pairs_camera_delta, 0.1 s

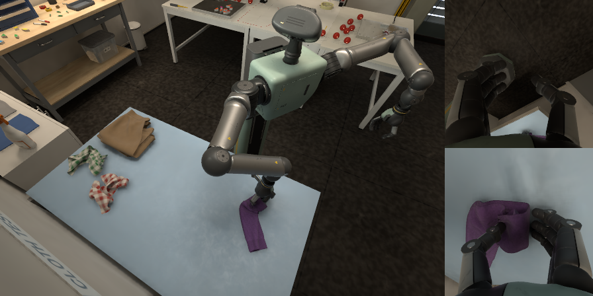R 180 261 1057, -14 68 72, 77 -38 50, 44, tips 0 -32 145, 23 30 146, 0 30 146, -23 30 147. L 828 -84 1105, 0 60 80, 27 77 -58, 43, tips 0 31 145, 23 -30 146, 0 -30 147, -23 -30 147. Base. Camera 1824, 0 -60 -80

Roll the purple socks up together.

R: position x=-2 y=+2 z=+0 rotation rx=+0.0 ry=-0.1 rz=+0.0 grip=-9 thumb thumb_x=+0 thumb_y=+5 thumb_z=+0 index index_x=+0 index_y=-4 index_z=+1 middle middle_x=+0 middle_y=-3 middle_z=+1 ring ring_x=+0 ring_y=-5 ring_z=+0 | L: position x=+0 y=+0 z=+0 grip=+1 thumb thumb_x=+0 thumb_y=+0 thumb_z=+0 index index_x=+0 index_y=+0 index_z=+0 middle middle_x=+0 middle_y=+0 middle_z=-1 ring ring_x=+0 ring_y=+0 ring_z=-1 | base forward=+0 left=+0 turn_left=+0.0
